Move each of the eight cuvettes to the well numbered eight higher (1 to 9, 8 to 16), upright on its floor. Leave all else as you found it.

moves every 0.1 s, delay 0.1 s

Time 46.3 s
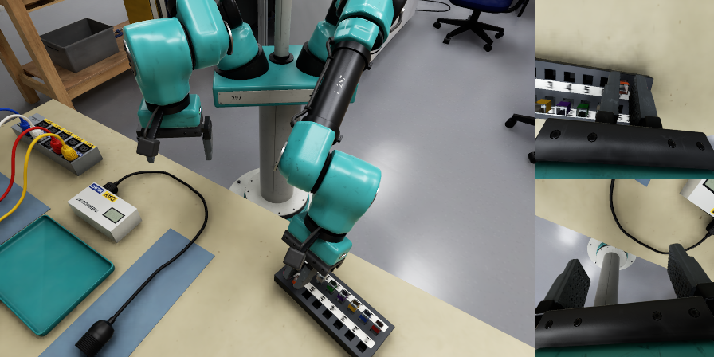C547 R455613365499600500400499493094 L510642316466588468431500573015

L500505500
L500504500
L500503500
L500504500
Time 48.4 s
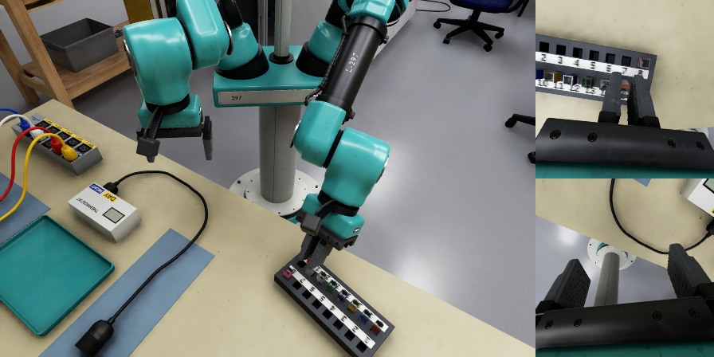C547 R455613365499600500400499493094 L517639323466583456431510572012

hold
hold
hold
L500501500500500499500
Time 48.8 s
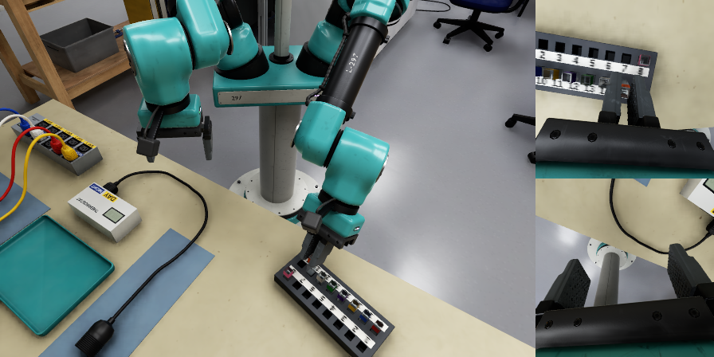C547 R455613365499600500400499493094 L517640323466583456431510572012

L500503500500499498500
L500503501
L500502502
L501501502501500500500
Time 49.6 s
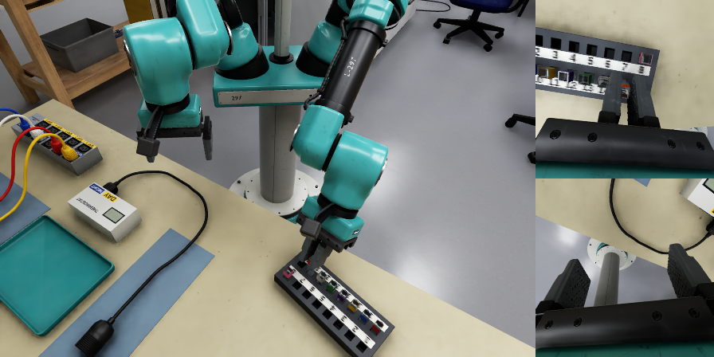C547 R455613365499600500400499493094 L517642323468586460431508572012

L500504498505500499500
L500505498504500499500
L500505499503500499500
L500504499502500500500
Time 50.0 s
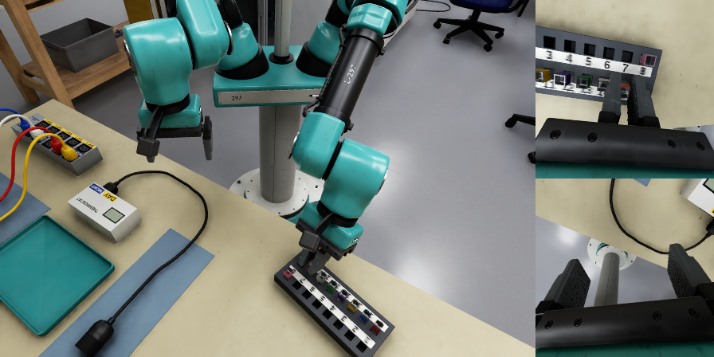C547 R455613365499600500400499493094 L517644322469589466431504572012

L500505499
L500504499500500500510
L500502500500500500503
hold
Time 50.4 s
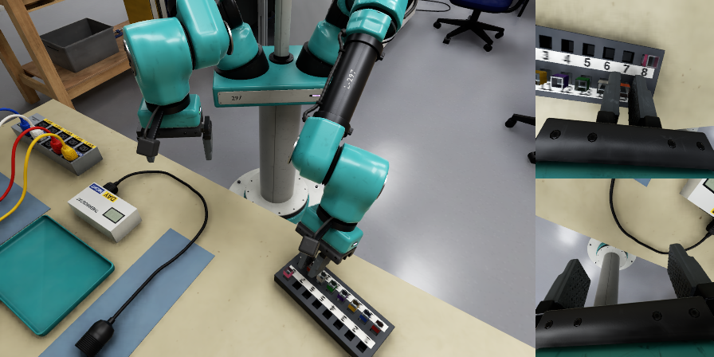C547 R455613365499600500400499493094 L517645322469589467431503572016

hold
hold
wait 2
L498492499501500501500
L496485497
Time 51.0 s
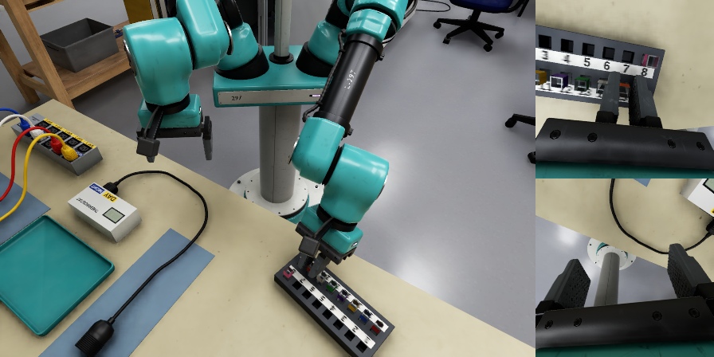C547 R455613365499600500400499493094 L517646322469589467431503572015

L489485495501500501500
L481490494501500500500
L476496496502500499500
L477500499502500498500
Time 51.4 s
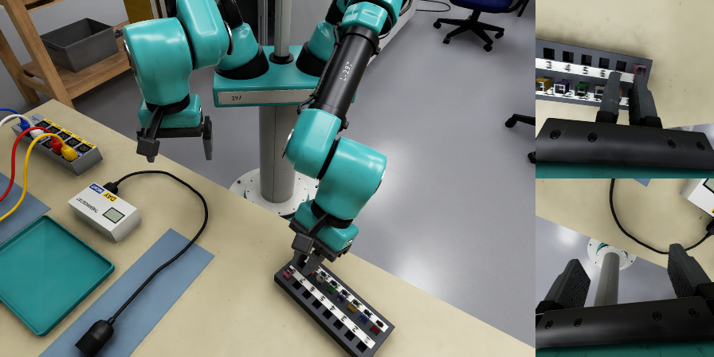C547 R455613365499600500400499493094 L513640320468589469431501572015

L486503500
L495505499
L500505499500500500500
L500504500
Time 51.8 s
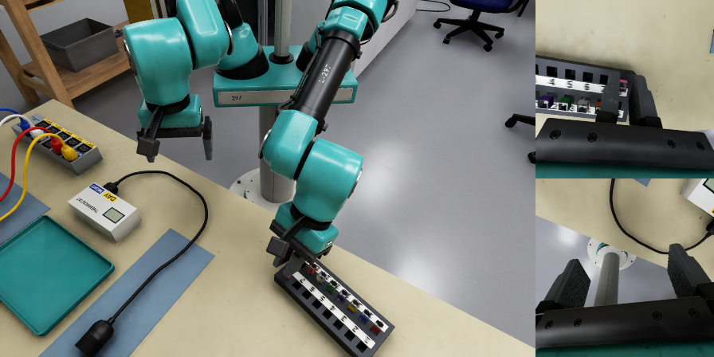C547 R455613365499600500400499493094 L506641320470591470431501572015

hold
hold
hold
L500501500
L500503500
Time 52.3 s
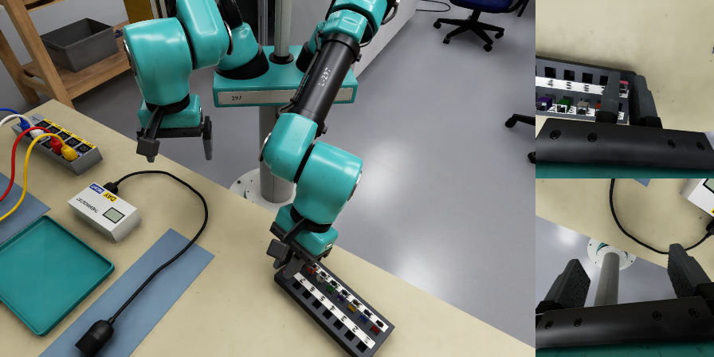C547 R455613365499600500400499493094 L506642320470591470431500572015

L500504500
L500505500
L500505500
L500505500
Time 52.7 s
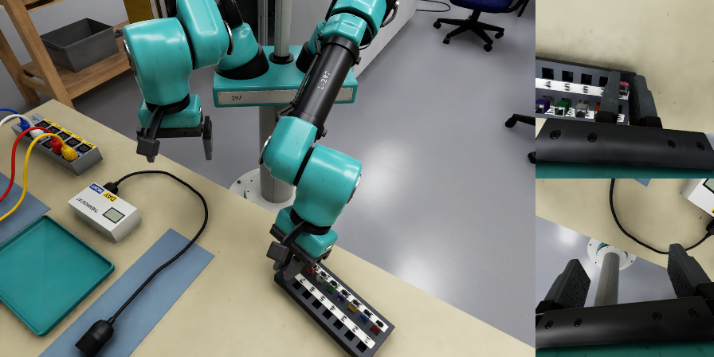C547 R455613365499600500400499493094 L506644320470591470431500572015

L500504500
L500504500
L500503500
hold
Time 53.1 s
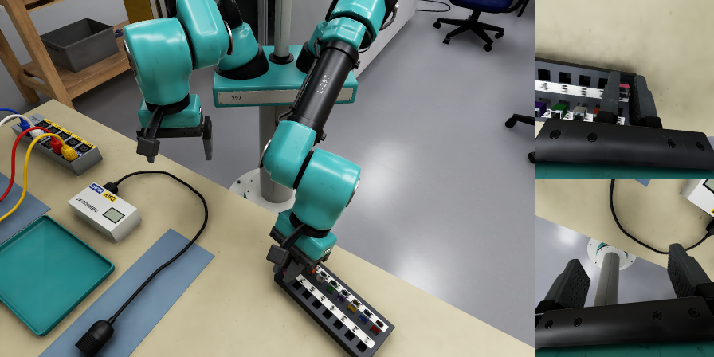C547 R455613365499600500400499493094 L506646320470591470431500572015

hold
L500500500500500500485
hold
hold
hold
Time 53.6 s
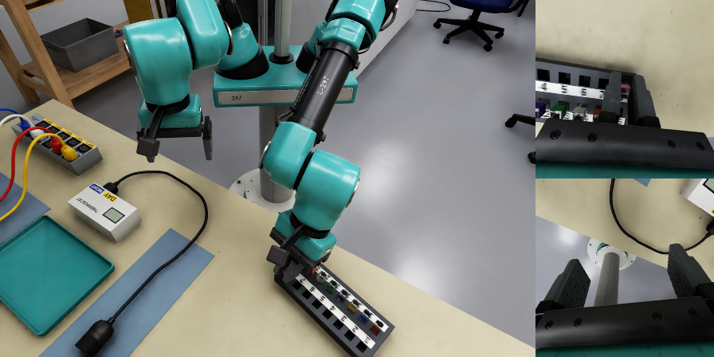C547 R455613365499600500400499493094 L506646320470591470431500572012

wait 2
L500495500
L501490500501500501500
L501485500
L501485501499500500500
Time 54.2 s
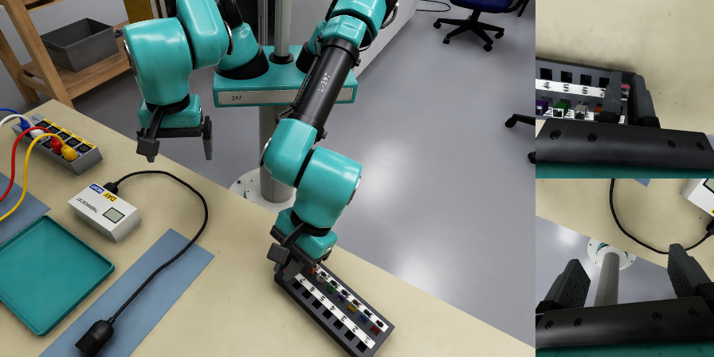C547 R455613365499600500400499493094 L506644320469591471431500572012

L505487507495500500500
L511493513492500499500
L515498516492500499500
L514502516493500499500
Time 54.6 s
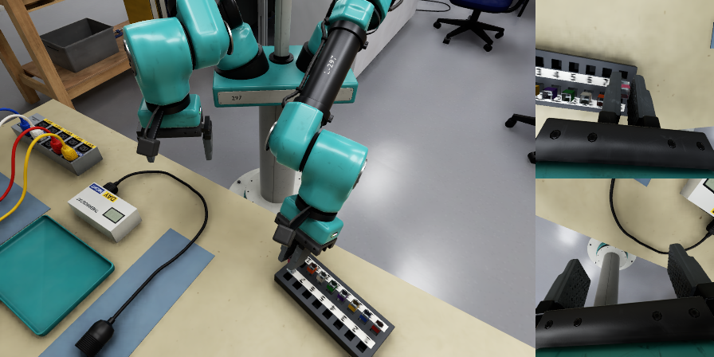C547 R455613365499600500400499493094 L509638323469589465431505572012

L510503511495500500500
L504504505497500500500
hold
L500501501499500500500
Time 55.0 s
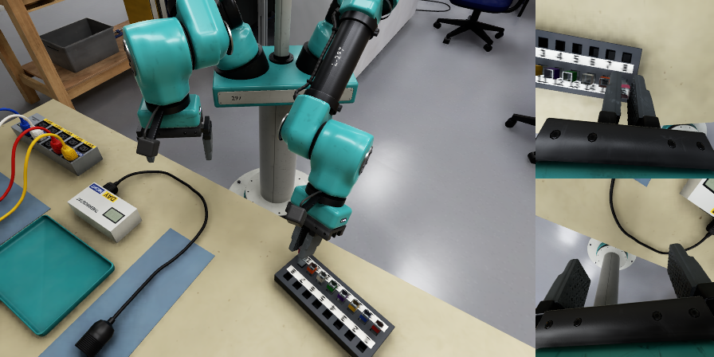C547 R455613365499600500400499493094 L513640327470586458431511572012

hold
hold
hold
L500502499502500500500
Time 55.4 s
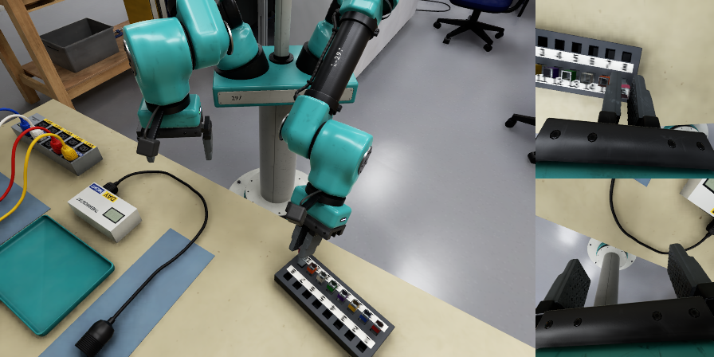C547 R455613365499600500400499493094 L513640328470585457431511572012

L501503498503500500500
L501503500
L501501502
L501502501502500500500
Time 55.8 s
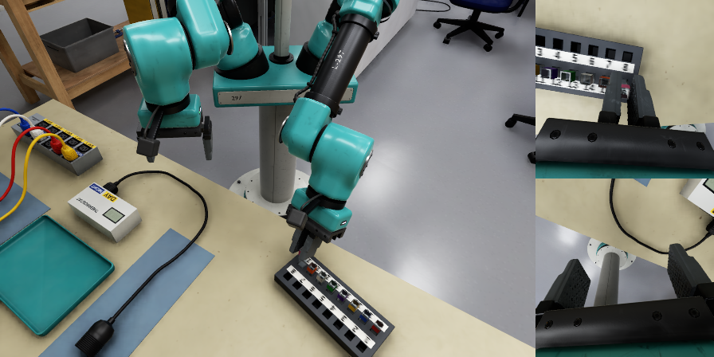C547 R455613365499600500400499493094 L513641327470586460431509572012

L501503499503500500500
L500504498505500500500
L500504498506500500500
L500505498505500499500
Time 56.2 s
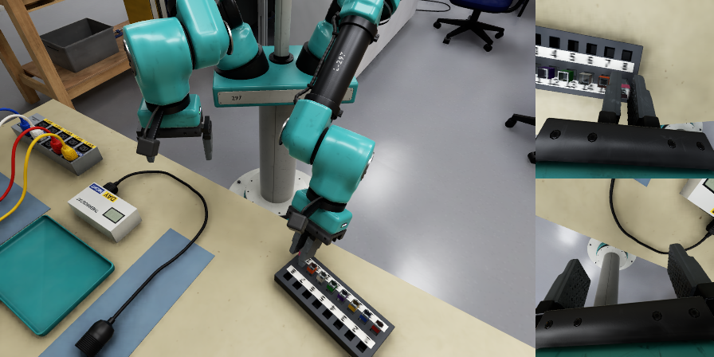C547 R455613365499600500400499493094 L513642327469588463431506572012

L500505498504500500500
L500505498503500500500
L500505499502500500500
L500505499502500500500
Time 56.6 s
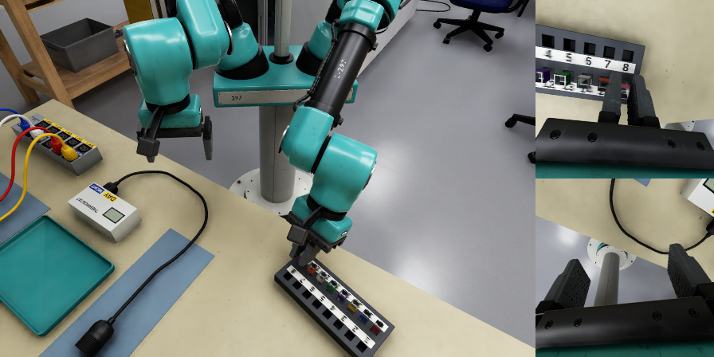C547 R455613365499600500400499493094 L513644327470590470431501572012

L500505499502500500510
L500503499501500500503
L500502499
hold
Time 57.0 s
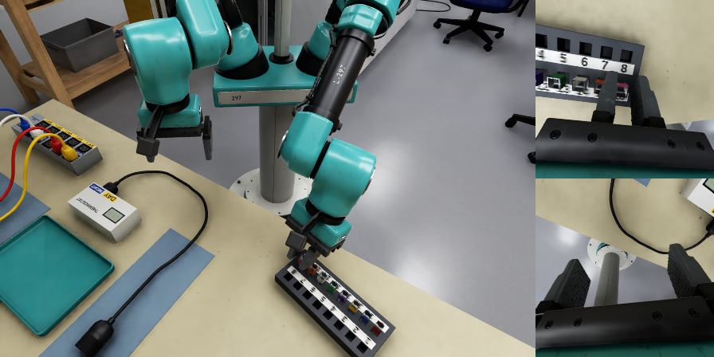C547 R455613365499600500400499493094 L513646326470591472431499573019

L499500500
hold
hold
hold
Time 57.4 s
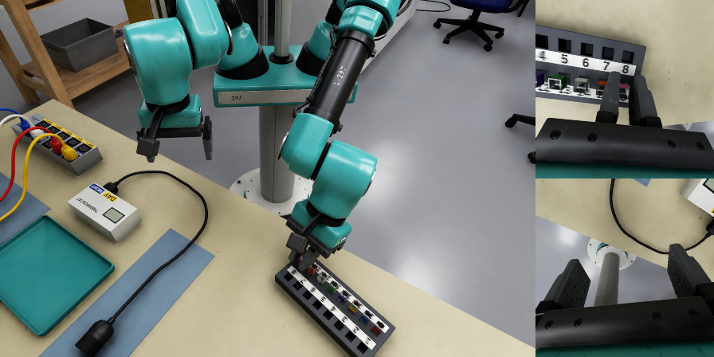C547 R455613365499600500400499493094 L513646326470591472431499572015

hold
L500491500
L501482500
L504473502
L509468504501500499540
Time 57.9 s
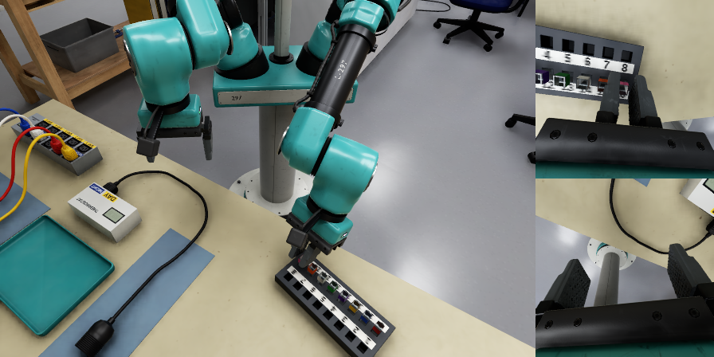C547 R455613365499600500400499493094 L513642326470591472431500573015

L518464507502500499540
L526464509502500499540
L534467512502500498540
L537473514502500497540
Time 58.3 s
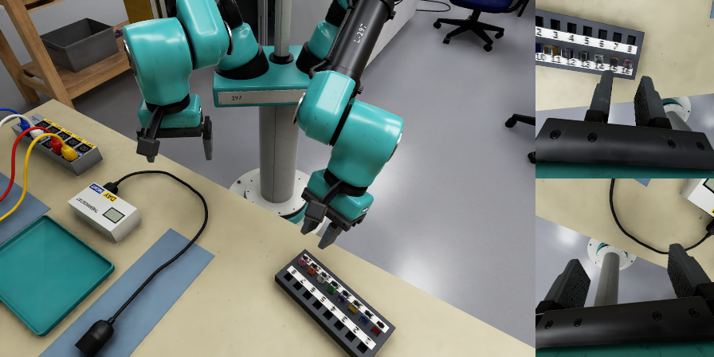C547 R455613365499600500400499493094 L521627329471592473431499572033

L535480513502500498540
L529485511501500499540
L520491507501500499534
L512494504500500498500
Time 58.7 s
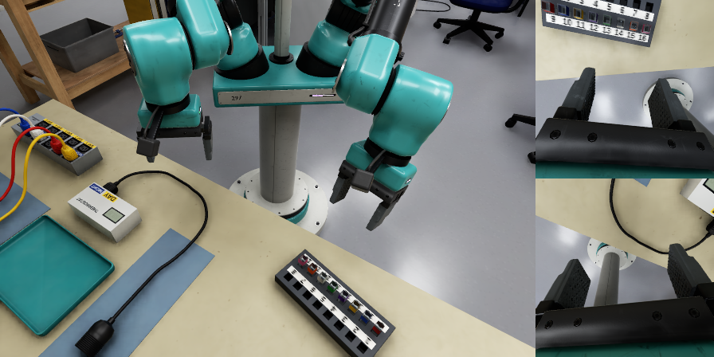C547 R455613365499600500400499493094 L536618334474593475431500572069

L506499502
hold
hold
hold
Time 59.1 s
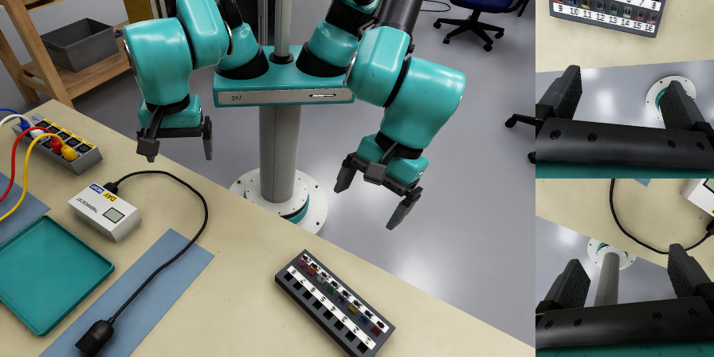C547 R455613365499600500400499493094 L539616335475594475431501572094

hold
hold
hold
hold
